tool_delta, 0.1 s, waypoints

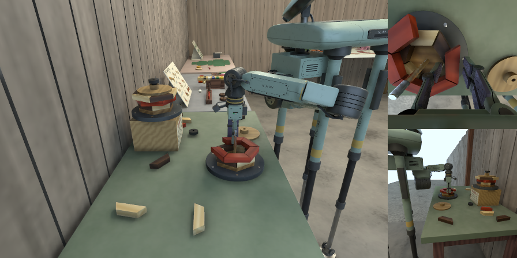R 146 442 875, 0 100 0, 7 0 100, 47. Base. Camera 531, -2 42 91, 100 4 0

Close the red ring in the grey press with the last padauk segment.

R513511476501500501500 B500500500
